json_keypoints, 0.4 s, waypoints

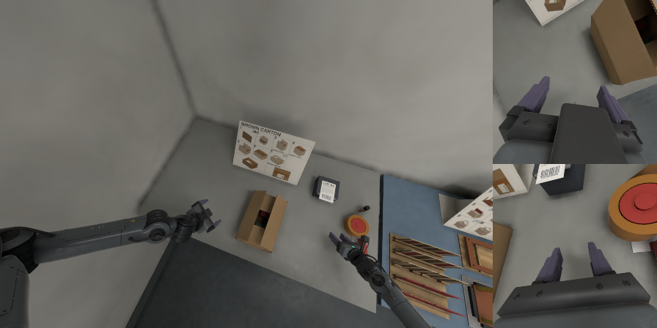R 304 -456 68, 65 11 -75, -8 -97 -21, 50. L 387 153 250, 43 -25 -87, -79 -56 -23, 94. Base. Head 0 63. Camera 223 0 1034, 45 0 -89, 0 -100 0
{"right": {"points": [225.8, -469.6, 157.5, 306.8, -422.0, 75.0, 301.6, -490.4, 60.2]}, "left": {"points": [335.6, 183.0, 354.0, 341.9, 120.9, 236.7, 432.5, 184.9, 263.1]}, "base": [0.0, 0.0, 0.000], "head": [-0.001, 1.101]}

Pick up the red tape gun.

{"right": {"points": [162.5, -563.7, 177.2, 240.1, -539.2, 82.3, 228.3, -608.4, 80.7]}, "left": {"points": [335.6, 182.9, 354.0, 341.9, 120.8, 236.8, 432.5, 184.8, 263.1]}, "base": [0.1, -0.1, 0.001]}
